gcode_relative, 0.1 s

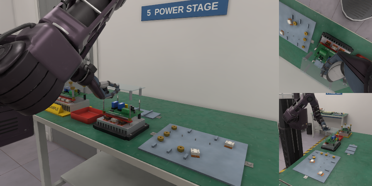R 445 -22 174, 97 -24 0, 0 0 -100, 0, tips 13 34 104, 18 44 105, 6 44 105, -8 36 47, -18 35 43. Base. Camera -59 -476 324, 80 55 -24, 57 -82 2

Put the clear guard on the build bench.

G91 G1 X11.8 Y-7.5 Z2.4
